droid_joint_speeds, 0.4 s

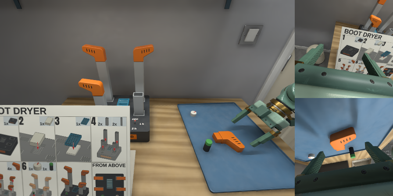R joints 48 70 -30 76 145 -112 -47, 480 -455 84, 7 58 -81, -99 13 1, 110. L joints 107 113 -76 135 109 -56 -155, 427 410 289, 82 -23 -53, -27 -96 0, 106. Torso joints 260. Base. Head -10 34. Camera 186 -16 493, 81 -15 -56, -18 -98 0

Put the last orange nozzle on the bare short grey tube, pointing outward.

[-0.12, -0.08, 0.02, 0.00, -0.15, 0.16, -0.11, 0.00, 0.00, 0.00, 0.00, 0.00, 0.00, 0.00, 0.00, 0.04, 0.000, 0.000, 0.000, 0.000, 0.00, 0.00]
